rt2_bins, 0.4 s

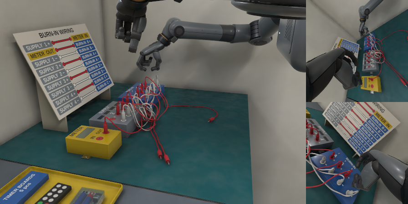R 601 -363 133, 4 1 -100, 96 28 4, 8, tips 17 29 108, 26 64 109, 6 44 75, -13 40 66. L 502 109 305, 17 -1 -99, -47 88 -9, 7, tips 17 -30 108, 25 -63 109, 6 -44 75, -13 -40 66. Base. Camera 252 762 424, 26 -90 -35, -96 -28 0

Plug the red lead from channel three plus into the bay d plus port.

0 112 138 137 124 126 188 234 128 128 128 128 128 128 128 128 128 128 128 128 128 128 128 128 128 128 235 128 128 128 128 128 128 128 128 128 128 128 128 128 128 128
